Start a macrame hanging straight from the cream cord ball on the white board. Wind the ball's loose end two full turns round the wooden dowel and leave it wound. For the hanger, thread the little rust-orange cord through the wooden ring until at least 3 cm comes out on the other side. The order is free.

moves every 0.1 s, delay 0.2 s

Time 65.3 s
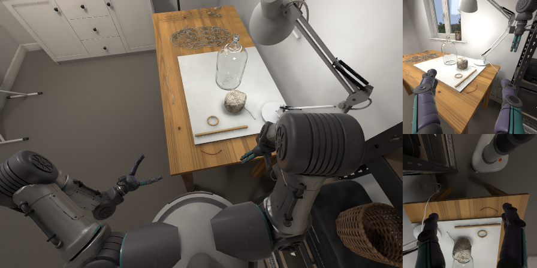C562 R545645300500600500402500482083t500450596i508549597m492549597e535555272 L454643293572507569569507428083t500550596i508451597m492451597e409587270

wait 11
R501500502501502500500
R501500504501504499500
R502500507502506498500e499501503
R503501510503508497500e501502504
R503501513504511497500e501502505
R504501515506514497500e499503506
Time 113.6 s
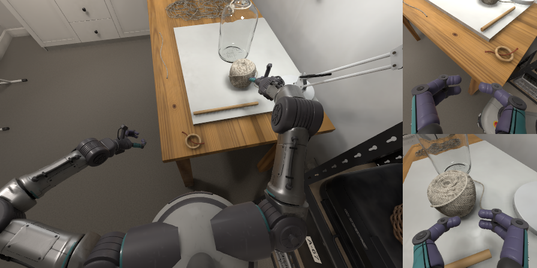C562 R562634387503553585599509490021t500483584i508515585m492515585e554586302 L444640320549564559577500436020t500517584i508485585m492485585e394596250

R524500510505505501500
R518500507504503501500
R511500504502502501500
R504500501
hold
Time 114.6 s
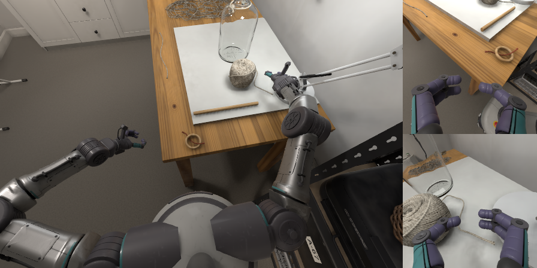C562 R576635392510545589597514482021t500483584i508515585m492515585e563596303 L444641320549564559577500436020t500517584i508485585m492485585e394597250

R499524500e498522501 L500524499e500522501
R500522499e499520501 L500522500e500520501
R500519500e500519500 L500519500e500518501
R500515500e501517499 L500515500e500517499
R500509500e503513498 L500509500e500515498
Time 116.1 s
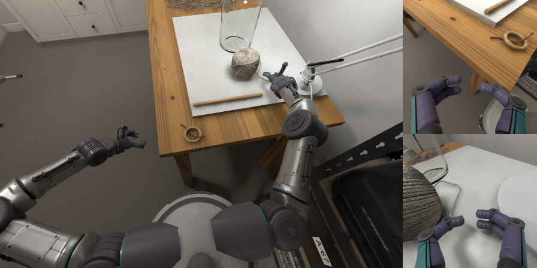C562 R575637394510546588597514482011t500489584i508511585m492511585e566603303 L444640320549564559577500436020t500517584i508485585m492485585e394597250

R500512502499500501500t500503500
R500510501t500502500i500499500m500499500
R500509500t500502498i500498499m500498499
R499507500t500501500i500499500m500499500
R499505500t500501499i500499499
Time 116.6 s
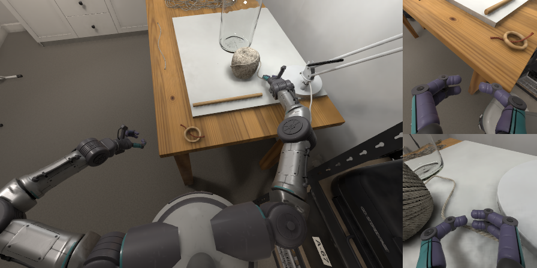C562 R576643395510547588597515481004t500492584i508507585m492507585e565610304 L444640320549564559577500436020t500517584i508485585m492485585e394597250

R500503500t500499500i500500501
Rt500500501i500501500m500501500
R499500499t500501501i500500501m500501501
R499500497
R493504495500498500500t500501500
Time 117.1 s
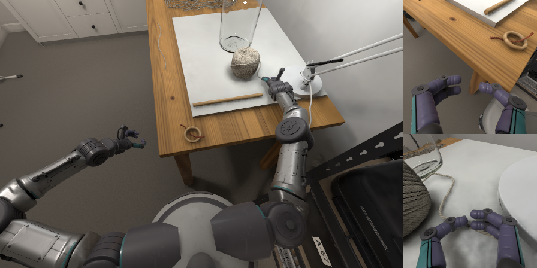C562 R576645395510547588597515481003t500492584i508506585m492506584e564610304 L444640320549564559577500436020t500517584i508485585m492485585e394597250

R492505493e488480503 Le501500500
R501502490499500500500e481475505
R507501487500502500500i500500499
R505500485m500502502
R502500482
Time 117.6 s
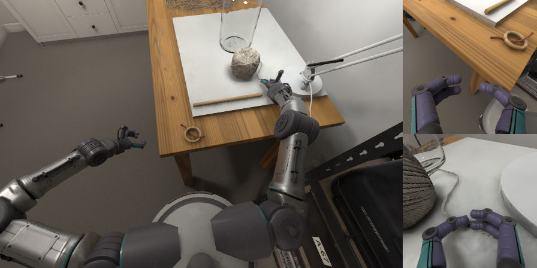C562 R574645392509548588597514483001t500493584i508506585m492504584e561601305 L444640320549564559577500436020t500517584i508485585m492485585e394597250

R500500480m500503502
R498500480
R497501480
R497501481m500502501
R497500483
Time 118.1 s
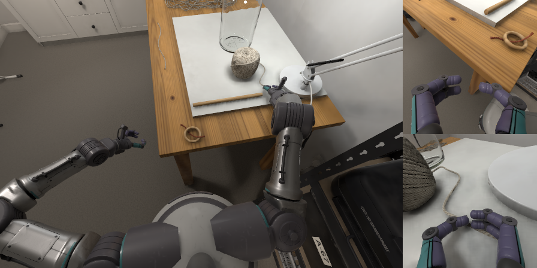C562 R574645381510547588597515482002t500493584i508506584m492506585e551589304 L444640320549564559577500436020t500517584i508485585m492485585e394597250

R497501485m500502501
R496501486
R497500487
R498501490e492496499
R499501495m500501500e493499500
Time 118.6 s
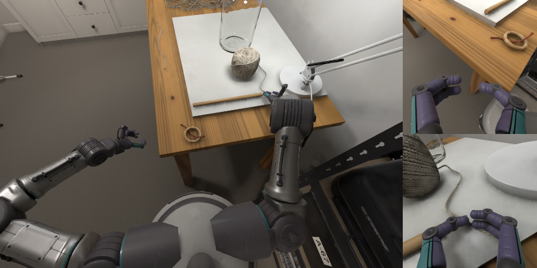C562 R573644372510547588597514482002t500493584i508506584m492507585e548584303 L444640320549564559577500436020t500517584i508485585m492485585e394597250

R499501498e498500500
hold
hold
R499494500498501500500t500498499i500502500m500503500
R499488501495502500500t500494500i500506500m500507500
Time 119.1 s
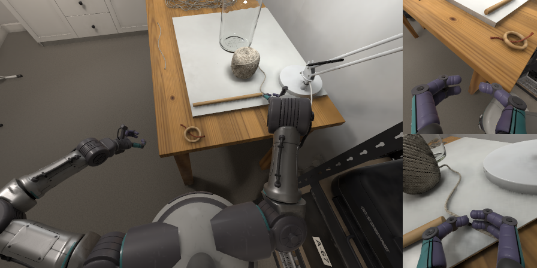C562 R573644371510547588597514482002t500493584i508506584m492507585e547583303 L444640320549564559577500436020t500517584i508485585m492485585e394597250

R499488501492503500500t500492500i500508500m500508500
R499491501489504500500t500494500m500505500
R499492501486505501500m500502500
R500492501484505501500
R501492501484505500500
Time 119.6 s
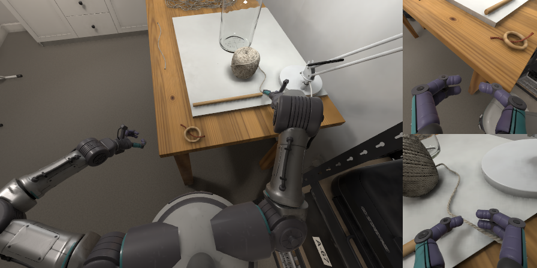C562 R572640371515562577596511473017t500486584i508514584m492514585e550577298 L444640320549564559577500436020t500517584i508485585m492485585e394597250

R501491501484506499500
R500491500483506500500
R500492500484504500500
R500496499488496498500
R500500499491489497500
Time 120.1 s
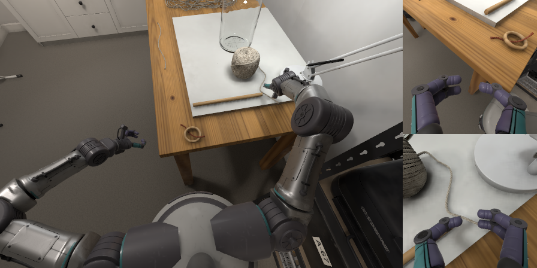C562 R572635371521582554593501462018t500485584i508514584m492514585e560579297 L444640320549564559577500436020t500517584i508485585m492485585e394597250

R500501499493485496500
R500501500495484496500
R500501500496484496500
R500502499496484496500
R500502500495484496500
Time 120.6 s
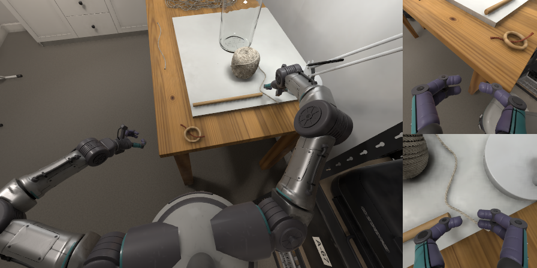C562 R572636371514587548599491488018t500485584i508514584m492514585e564583297 L444640320549564559577500436020t500517584i508485585m492485585e394597250

R500501500495484496500
R500501499495484496500
R500501499496484496500
R500501500496484496500
R500501500495484496500
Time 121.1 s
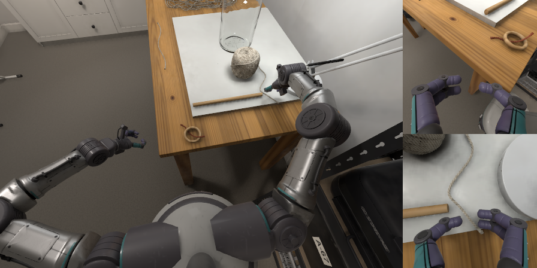C562 R572637371506590543597484519018t500485584i508514584m492514585e567587298 L444640320549564559577500436020t500517584i508485585m492485585e394597250

R500501500496485496500
R500501500496487496500
R500501500497489497500
R500501500497491498500
R500500500498493498500
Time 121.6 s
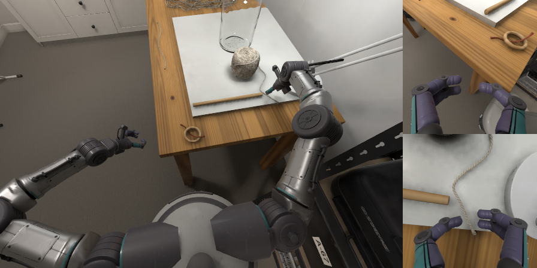C562 R572637371502593537587480545018t500485584i508514584m492514585e566591300 L444640320549564559577500436020t500516584i508485585m492485585e394597250

R500500500498494498500
R500500499
R500500499500499500500
hold
hold
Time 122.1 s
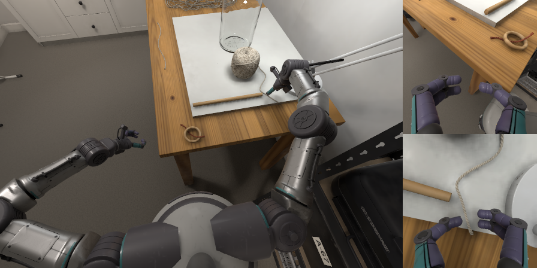C562 R572638371501594534582480553018t500485584i508514584m492514585e565592301 L444640320549564559577500436020t500517584i508485585m492485585e394597250

R502506498496501500500
R503513495492501501500
R504516494491501501500
R503516495492501501500
R502515497
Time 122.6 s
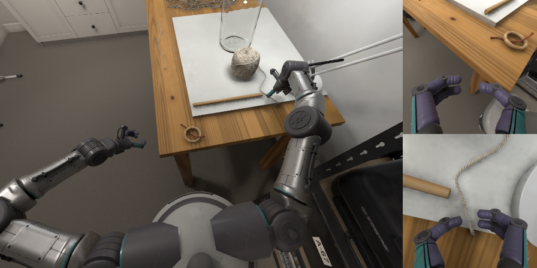C562 R573642369500597526583485553018t500485584i508514584m492514585e563597303 L444640320549564559577500436020t500517584i508485585m492485585e394597250

R501513499
R501507499
hold
hold
Rt500501501i500499500m500498500
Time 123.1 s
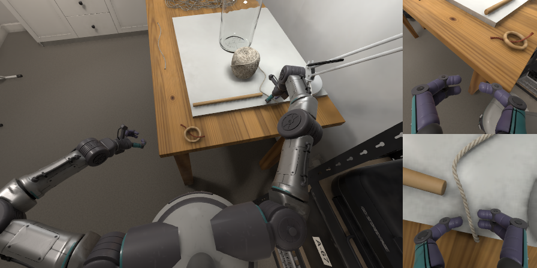C562 R574647368500598522584488554017t500486583i508514584m492514585e563601304 L444640320549564559577500436020t500517584i508485585m492485585e394597250

R500501500t500504501i500495500m500495500
Rt500504501m500495500
Rt500503501i500495500m500495500
Rt500502501i500495500m500495500
Rt500502501i500495500m500495500
Rt500502501i500495500m500495500
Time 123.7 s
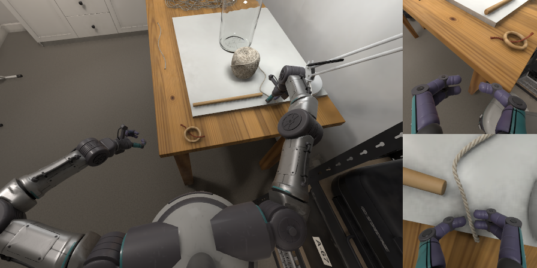C562 R574647368500598522584488554007t500490583i508509585m492508585e563601304 L444640320549564559577500436020t500517584i508485585m492485585e394597250

Rt500503501i500495500m500495500
Rt500503500i500495500m500495500
Rt500504500i500495500m500495500
Rt500504500i500494499m500495500
Rt500499500m500495500
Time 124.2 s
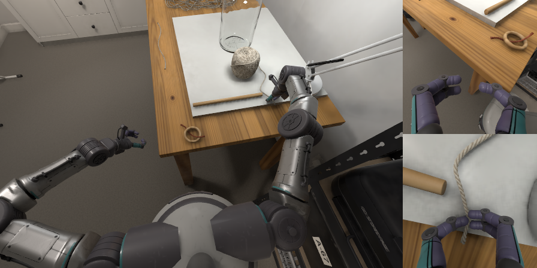C562 R574647368500598522584488554000t500493584i508503586m492503585e563601304 L444640320549564559577500436020t500517584i508485585m492485585e394597250

Ri500495499m500494500
R500502500499500500500t500504497i500497497m500497498
Rt500507496i500496496m500497497
Rm500497497
hold
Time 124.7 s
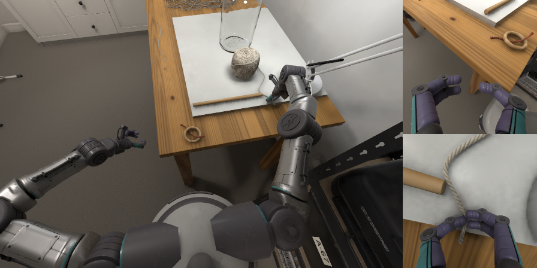C562 R574647368500598521584488554000t500492584i508501585m492502585e562601305 L444640320549564559577500436020t500517584i508485585m492485585e394597250

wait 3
R500499500 L500497500
R500492500e502492500 L500491500e500490500
R500483500e502483500 L500483500e500481501
R501477500t500505498i500496498m500497499e500477500 L500477499e500476500
R500475500t500504498i500497498m500498499e499476500 L500475500e500476499
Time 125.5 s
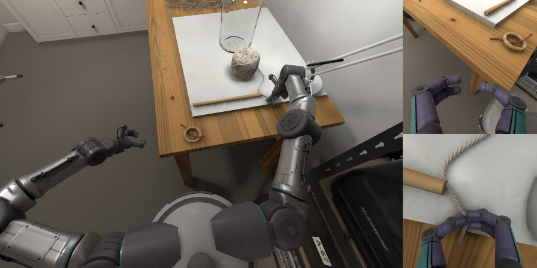C562 R573647368500598521584488554000t500493584i508501585m492502585e562600304 L444640320549564559577500436020t500517584i508485585m492485585e394595250

R500475500e500477500 L500476500e500478500
R500480500e501480500 L500481500e500479501
R500489500e501487500 L500489500e501487501
L500496500
hold
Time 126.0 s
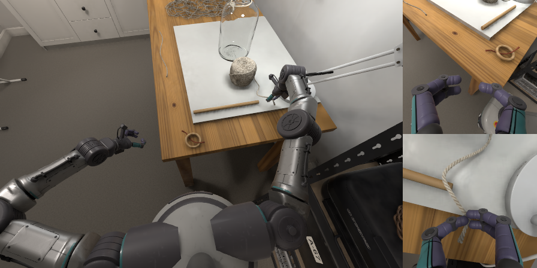C562 R574648368500598521584488554000t500493585i508501586m492503585e562602304 L444640320549564559577500436020t500517584i508485585m492485585e394596250

hold
hold
hold
R499492502503502501500
R497485505506505502500
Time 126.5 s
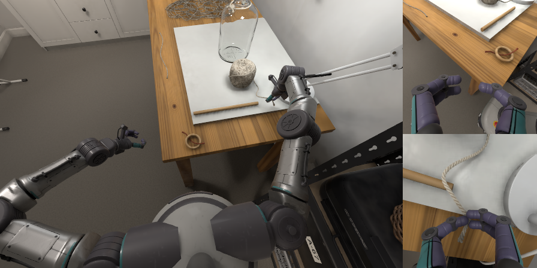C562 R573648368500598521584488554000t500493585i508501586m492503585e562602304 L444640320549564559577500436020t500516584i508485585m492485585e394597250

R494478507508508504500
R492473509510510505500
R492470510511511506500
R492468510512512506500
R492468511513512506500
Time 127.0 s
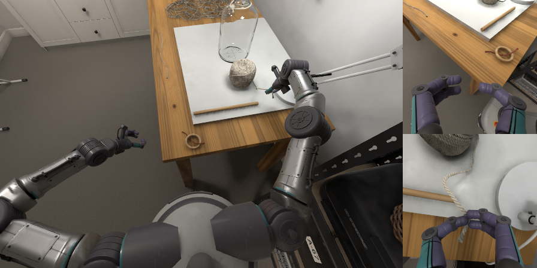C562 R570636372498593537591487538000t500493585i508501586m492503585e564593302 L444640320549564559577500436020t500517584i508485585m492485585e394597250

R492468511512512506500
R491467511512511506500
R490467511513511506500
R487466511514508506500
R484465512516505506500
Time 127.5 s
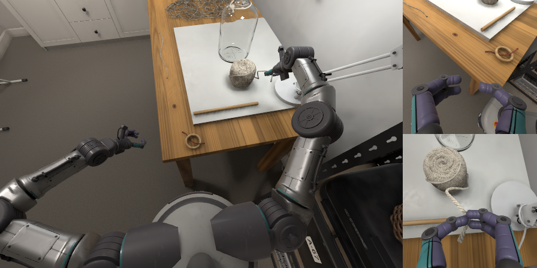C562 R566620378498583556598491517000t500493585i508501586m492503585e564586299 L444640320549564559577500436020t500517584i508485585m492485585e394597250

R480466513517502505500
R479466514517500504500
R478466513517499504500
R475467512517498505500
R467474507512495504500
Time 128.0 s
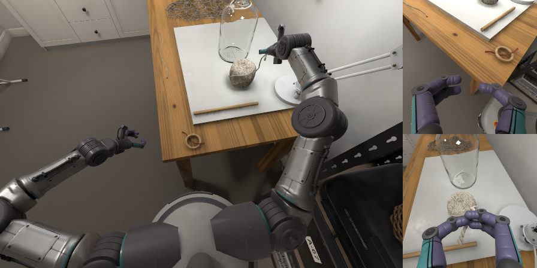C562 R555599387494559580600497509000t500494584i508500584m492503585e559579297 L444640320549564559577500436020t500517584i508485585m492485585e394597250

R459482500505492502500m500498499
R455491495500491500500m500498499
R454496492497490499500t500502499i500498499
R453499491496489499500t500503499i500499499m500498499e486499503
R453501491496489499500t500503498m500498498e485502504
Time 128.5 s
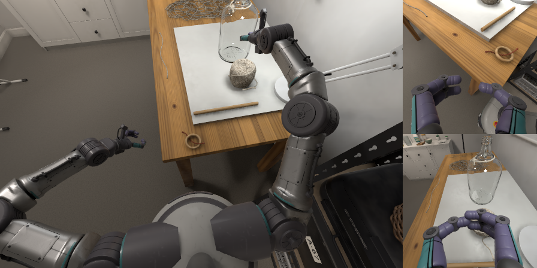C562 R533590387481552584597499523000t500495583i508500584m492501584e551575297 L444640320549564559577500436020t500517584i508485585m492485585e394597250

R455510492496491499500t500504497i500498498m500497498
R458519494496493499500t500501500i500500499m500499500
R462527496496496499500t500501500m500499500
R464532497496497498500
R465534497497497498500i500499500
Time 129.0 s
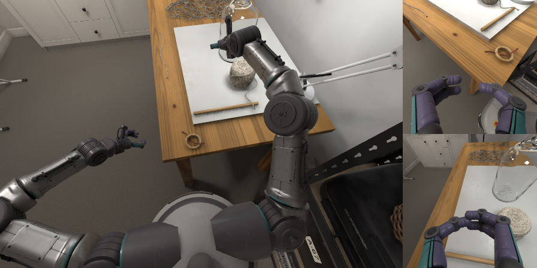C562 R509598383470558576593500537000t500496583i508500584m492501584e542577299 L444640320549564559577500436020t500517584i508485585m492485585e394597250

R466534497497498499500
R467535496497498499500
R467535495497498498500
R469536491497499497500
R471536488498499496500
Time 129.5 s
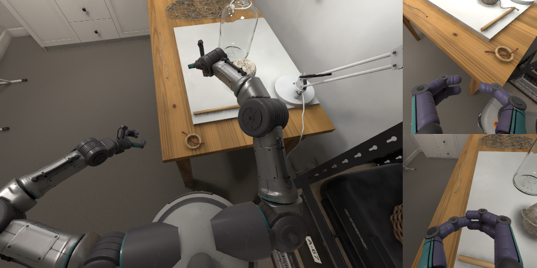C562 R490617382469564571591499541000t500496583i508501584m492501584e529584302 L444640320549564559577500436020t500516584i508485585m492485585e394597250

R473537486499499494500
R474538485499500494500
R475538484498501494500
R475538483498501494500
R478537479495501494500
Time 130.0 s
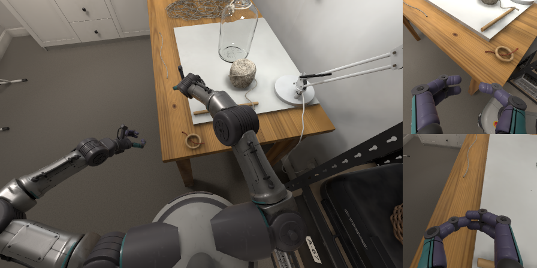C562 R475638374476569568591491541000t500496583i508501584m492501584e515592300 L444640320549564559577500436020t500517584i508485585m492485585e394597250

R481536475492502495500e486518496
R486534473489503495500e494516498
R490530472487504495500e496515500
R492526474488504496500e496514500
R494521478490503497500e495512499
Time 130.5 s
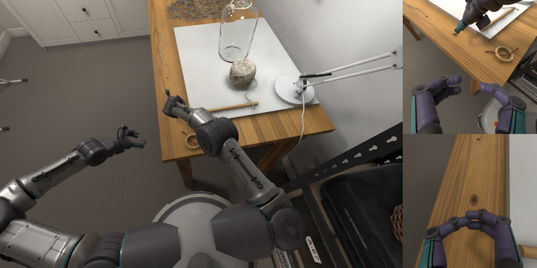C562 R466657361486581557591489539000t500496583i508501584m492501584e507602299 L444640320549564559577500436020t500517584i508485585m492485585e394597250

R495517483492502497500e497512498
R496513487494502498500e497511499
R498506493496501499500
hold
R500500500500500500500
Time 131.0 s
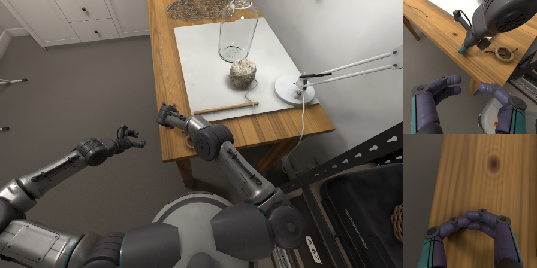C562 R463665352492589546592490537000t500496583i508501584m492501584e505607298 L444640320549564559577500436020t500517584i508485585m492485585e394597250

hold
R501498500t500501499
R503488500t500498500i500502500m500503500 L499499501501500499500
R506477501t500493501i500509501m500509501 L497498503503500498500
R515469503500501501500t500491501i500513501m500512501 L496497505504500497500
R526467506500503502500t500492500i500511500m500511500 L495497506504500497500
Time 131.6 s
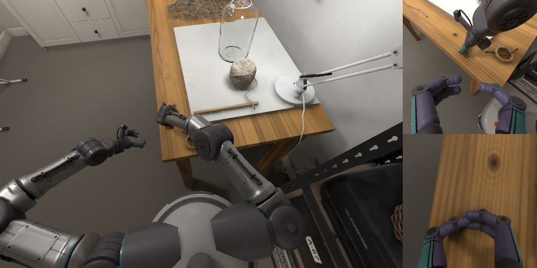C562 R464662352492589546592490537000t500494583i508502584m492502584e507602298 L443639320550562560577500436020t500517584i508485585m492485585e393597249

R538473509501504502500 L495497508505500496500
R545480510501505502500m500503500e534469505 L495497509506500495500
R549484511500506503500t500499500 L495496509506500495500
R549486511500506504500 L495496510506500495500
R549486511501506503500 L496496510507500495500
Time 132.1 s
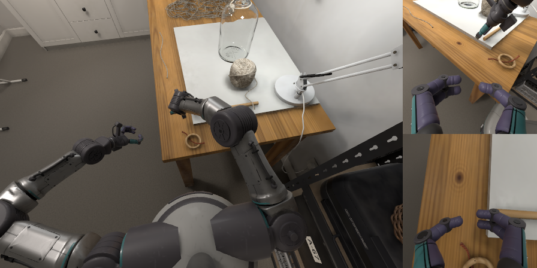C562 R482648356491588547595493530017t500486584i508514585m492514585e523584301 L441638325554553565577500436020t500517584i508485585m492485585e393602249

R549486512501505503500 L496496510507500494500
R549488511500505502500 L496496510507500494500
R550491510499504501500e538498500 L497496510506500495500
R551497510498502499500e539504501 L497496509506500496500
R551503509496500497500 L497496508506500496500
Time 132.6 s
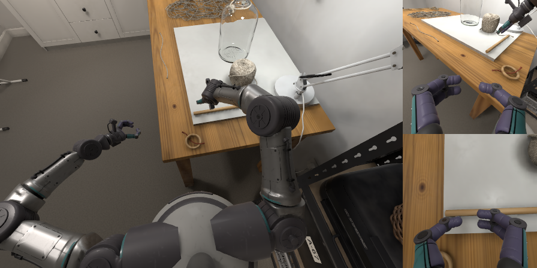C562 R509641362492587548598498520018t500485584i508514585m492514585e542578300 L438636330559538571577500436020t500517584i508485585m492485585e392609250

R551507508495498496500 L497497507505500496500
R550508507495498496500 L498497507504500496500
R547508507495498496500 L499497506504500497500
R543507506495498496500 L498498505504500497500
R537506505496499496500 L498498505503500497500
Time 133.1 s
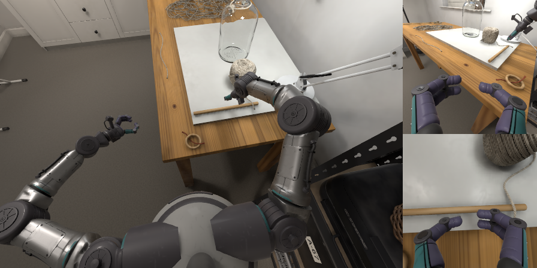C562 R537644366496591541597495522018t500485584i508514585m492514585e558585301 L437634335561527574577500436020t500517584i508485585m492485585e393615251

R531505504497499497500 L498498505503499498500
R524504504497499498500 L499498504503499498500
R518503503498499498500 L499499502502500498500
R510501501 L499499501
R503500500
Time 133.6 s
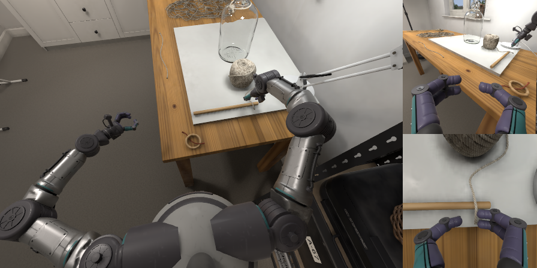C562 R554647369499594535596491525018t500485584i508514585m492514585e563591301 L436633337562520576577500437020t500517584i508485585m492485585e393618252

hold
hold
hold
R500506500498502501500
R500512501495503503500
R500515501494504504500
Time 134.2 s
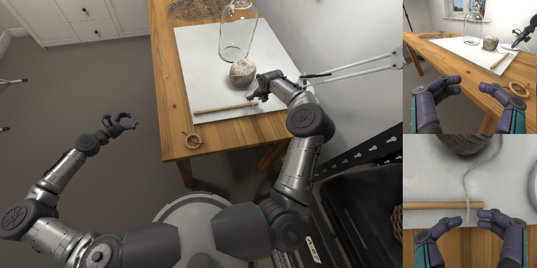C562 R556648369500594534596491525018t500485584i508514585m492514585e563592302 L436633338562519576577500437020t500516584i508485585m492485585e393618252

R500516500494504503500
R500516500495503503500
R501515500497502502500 L500500500
R501512500
R500509500500501500500
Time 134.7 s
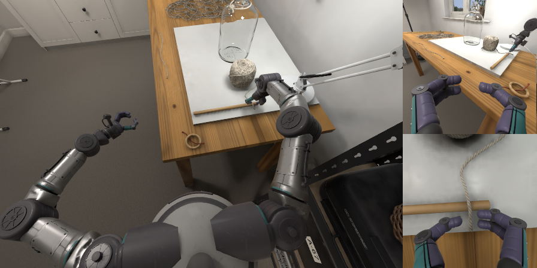C562 R556656369496597525598499519018t500485584i508514585m492514585e560600305 L436633337562519576577500437020t500517584i508485585m492485585e393618252

R500505500
hold
R500500500
hold
hold
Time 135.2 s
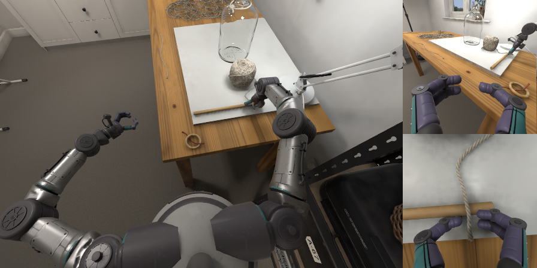C562 R556660369496597524598499518017t500485584i508514584m492514585e559602306 L436633338562519576577500437020t500517584i508485585m492485585e393618252

Rt500503500i500498501m500497500
Rt500506500i500496501m500495500
Ri500495501m500495500
Rt500504500i500495500m500495500
Rt500503500i500495500m500495500
